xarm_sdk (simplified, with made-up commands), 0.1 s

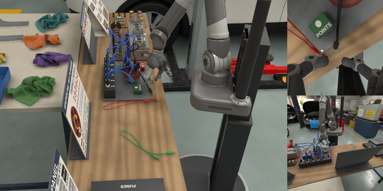R 374 -93 81, 6 9 -99, -47 -88 -11, 28, tips 0 -26 158, 30 124 157, 0 25 160, -30 123 159. Base. Camera 198 1501 1171, 11 -79 -60, -99 -17 3
arm.set_servo_cartesian([373.9, -93.1, 81.0, -173.8, -0.7, -28.3])
arm.set_gripper_position(155)
arm.move_thumb(0.0, -26.4, 157.5)
arm.move_index(30.3, 124.3, 157.4)
arm.move_middle(0.0, 24.6, 160.1)
arm.move_ring(-30.3, 122.8, 158.8)
base.move(0.0, 0.0, 0.0)

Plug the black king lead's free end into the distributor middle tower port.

arm.set_servo_cartesian([378.6, -95.2, 64.9, -172.8, -0.5, -28.3])
arm.set_gripper_position(157)
arm.move_thumb(0.0, -26.3, 157.6)
arm.move_index(30.3, 124.8, 157.2)
arm.move_middle(0.0, 24.7, 160.0)
arm.move_ring(-30.3, 125.3, 156.3)
